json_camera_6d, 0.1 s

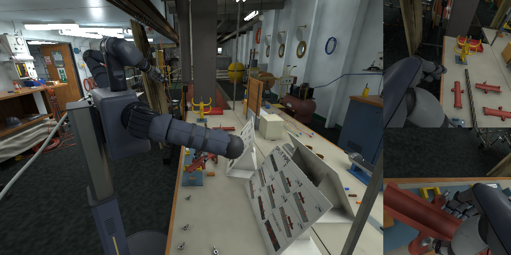R 58 202 1118, 1 94 34, -72 -23 66, 38, tips 15 19 124, 21 73 125, 4 73 125, -13 74 121, -28 88 110. L -173 -317 1190, 74 51 44, 29 35 -89, 96, tips 15 12 123, 21 -106 124, 4 -106 125, -13 -107 122, -28 -104 102. Base. Camera 708, -3 -93 -37
{"right": {"position": [0.058, 0.202, 1.118], "rotation": [-0.697, 0.254, -0.670, -0.717, -0.233, 0.657], "gripper": 0.038, "thumb": [0.015, 0.019, 0.124], "index": [0.021, 0.073, 0.125], "middle": [0.004, 0.073, 0.125], "ring": [-0.013, 0.074, 0.121], "little": [-0.028, 0.088, 0.110]}, "left": {"position": [-0.173, -0.317, 1.190], "rotation": [0.610, -0.785, -0.107, 0.294, 0.349, -0.890], "gripper": 0.096, "thumb": [0.015, 0.012, 0.123], "index": [0.021, -0.106, 0.124], "middle": [0.004, -0.106, 0.125], "ring": [-0.013, -0.107, 0.122], "little": [-0.028, -0.104, 0.102]}, "base": [0.000, 0.000, 0.000]}

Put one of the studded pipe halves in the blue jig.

{"right": {"position": [0.037, 0.189, 1.145], "rotation": [-0.489, 0.284, -0.825, -0.872, -0.125, 0.474], "gripper": 0.024, "thumb": [0.016, 0.049, 0.115], "index": [0.020, 0.057, 0.121], "middle": [0.004, 0.064, 0.123], "ring": [-0.012, 0.071, 0.121], "little": [-0.028, 0.089, 0.110]}, "left": {"position": [-0.175, -0.317, 1.189], "rotation": [0.609, -0.786, -0.108, 0.293, 0.349, -0.890], "gripper": 0.096, "thumb": [0.015, 0.012, 0.123], "index": [0.021, -0.106, 0.124], "middle": [0.004, -0.106, 0.125], "ring": [-0.013, -0.107, 0.122], "little": [-0.028, -0.104, 0.102]}, "base": [0.000, 0.000, 0.000]}
